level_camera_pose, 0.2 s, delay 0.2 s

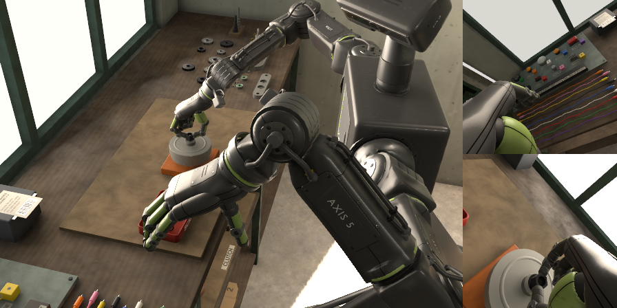R -109 866 1253, 1 100 0, -100 1 -1, 6, tips 18 32 106, 18 61 108, 7 45 62, -10 43 56, -22 42 51. L -38 519 519, 0 100 0, 99 0 -12, 96, tips 15 12 123, 21 -106 124, 4 -106 125, -13 -107 122, -28 -104 102. Base. Camera 976, 1 59 81, 100 -1 0
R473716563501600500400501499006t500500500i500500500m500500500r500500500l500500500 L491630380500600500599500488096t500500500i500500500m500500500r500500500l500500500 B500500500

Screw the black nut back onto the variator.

R474717563501600501431500572000t499508496i502488493
